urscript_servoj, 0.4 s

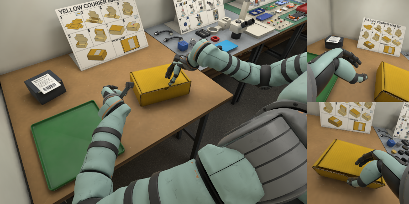R joints 44 13 -37 105 46 -116 133, 514 5 113, 12 48 -87, 85 -50 -16, 45, tips 13 12 104, 18 67 105, 3 72 105. L joints 30 60 -36 109 33 -36 119, 562 207 130, 35 -75 -56, -91 -42 0, 30, tips 13 -18 104, 17 -60 105, 4 -61 106. Torso joints 230. Base. Camera 49 453 647, 55 -43 -72, -62 -79 0
servoj([0.7662, 0.2263, -0.6510, 1.8318, 0.7942, -2.0165, 2.3165]) # right
rq_move(113) # right
set_thumb([0.013, 0.012, 0.104]) # right
set_index([0.018, 0.067, 0.105]) # right
set_middle([0.003, 0.072, 0.105]) # right
servoj([0.5286, 1.0501, -0.6282, 1.9037, 0.5812, -0.6239, 2.0709]) # left
rq_move(161) # left
set_thumb([0.013, -0.018, 0.104]) # left
set_index([0.017, -0.060, 0.105]) # left
set_middle([0.004, -0.061, 0.106]) # left
set_torso([0.230])
set_base([0.000, 0.000, 0.0000])

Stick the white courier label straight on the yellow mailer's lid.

servoj([0.8144, 0.4886, -0.6263, 1.9020, 0.9861, -1.7811, 1.8360]) # right
rq_move(122) # right
set_thumb([0.013, 0.013, 0.104]) # right
set_index([0.018, 0.066, 0.105]) # right
set_middle([0.003, 0.069, 0.105]) # right
servoj([0.5279, 1.0513, -0.6276, 1.9043, 0.5815, -0.6231, 2.0710]) # left
rq_move(160) # left
set_index([0.017, -0.061, 0.106]) # left
set_base([0.000, 0.000, -0.0002])
